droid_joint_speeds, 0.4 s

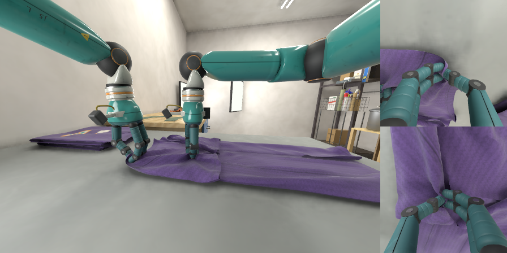R joints 91 70 -62 112 87 -89 87, 478 -212 26, 0 0 -100, 91 -42 -1, 0, tips 0 -5 141, 12 5 144, -12 6 144. L joints 127 30 -100 78 -71 66 116, 533 -57 31, 2 -9 -100, 69 72 -5, 0, tips 0 5 142, 12 -7 144, -12 -7 144. Torso joints 387. Base. Head -28 10. Camera 178 -44 168, 87 -46 -17, -47 -88 0

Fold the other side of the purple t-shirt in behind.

[0.03, -0.01, 0.02, -0.09, 0.03, -0.03, -0.24, 1.00, 0.000, 0.000, 0.000, 0.000, 0.000, 0.000, 0.000, 0.000, 0.000, 0.00, 0.00, 0.00, 0.00, 0.00, 0.00, 0.00, 1.00, 0.000, 0.000, 0.000, 0.000, 0.000, 0.000, 0.000, 0.000, 0.000, 0.000, 0.000, 0.000, 0.000, 0.00, 0.00]
